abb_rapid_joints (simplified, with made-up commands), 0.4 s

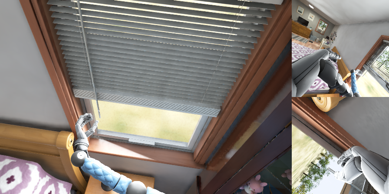R joints 78 16 4 34 -80 -65 -22, 628 -644 1325, -45 -89 0, 89 -45 0, 23, tips 17 27 123, 25 67 125, 6 67 124, -14 67 121. L joints 111 41 -26 122 91 -88 119, 287 102 1609, 11 -94 -33, -99 -8 -12, 96, tips 17 13 122, 29 -106 124, 6 -107 125, -18 -107 121. Torso joints 473. Camera 326 -73 2229, 4 -66 -75, -99 -13 6
T_ROB_R: MoveAbsJ [77.6,16.0,4.2,33.9,-80.2,-64.9,-22.2], v10, fine, tool0;
T_ROB_R: g_MoveTo 23.0;
T_ROB_R: Set_thumb [16.8,27.2,123.2];
T_ROB_R: Set_index [25.3,66.6,124.6];
T_ROB_R: Set_middle [5.6,66.9,124.4];
T_ROB_R: Set_ring [-14.4,67.3,121.2];
T_ROB_L: MoveAbsJ [111.3,41.5,-25.6,121.8,90.5,-88.0,118.7], v10, fine, tool0;
T_ROB_L: g_MoveTo 96.0;
T_ROB_L: Set_thumb [16.8,12.6,122.0];
T_ROB_L: Set_index [29.1,-105.9,123.5];
T_ROB_L: Set_middle [5.6,-106.9,124.6];
T_ROB_L: Set_ring [-18.0,-107.0,121.0];
Set_torso [473.1];

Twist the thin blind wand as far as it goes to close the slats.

T_ROB_R: MoveAbsJ [76.4,17.6,5.2,36.7,-78.8,-63.5,-24.3], v50, fine, tool0;
T_ROB_R: g_MoveTo 18.3;
T_ROB_R: Set_thumb [16.8,32.2,122.2];
T_ROB_R: Set_index [25.3,63.6,123.6];
T_ROB_R: Set_middle [5.6,65.9,123.4];
T_ROB_R: Set_ring [-13.4,61.3,121.2];
